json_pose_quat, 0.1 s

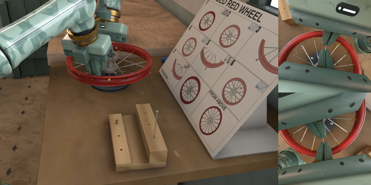R 541 130 75, 3 34 -94, 100 -7 0, 3. L 543 168 81, -1 -41 -91, -100 7 -2, 0. Base. Camera 806 -490 406, -19 84 -50, 97 24 3
{"right": {"position": [0.541, 0.130, 0.075], "rotation": [0.118, -0.721, -0.671, -0.129], "gripper": 0.003}, "left": {"position": [0.543, 0.168, 0.081], "rotation": [0.147, 0.665, -0.717, 0.148], "gripper": 0.000}, "base": [0.000, 0.000, 0.000]}

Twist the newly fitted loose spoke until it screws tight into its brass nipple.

{"right": {"position": [0.540, 0.130, 0.075], "rotation": [0.118, -0.721, -0.671, -0.128], "gripper": 0.000}, "left": {"position": [0.544, 0.167, 0.080], "rotation": [0.074, 0.619, -0.747, 0.229]}}
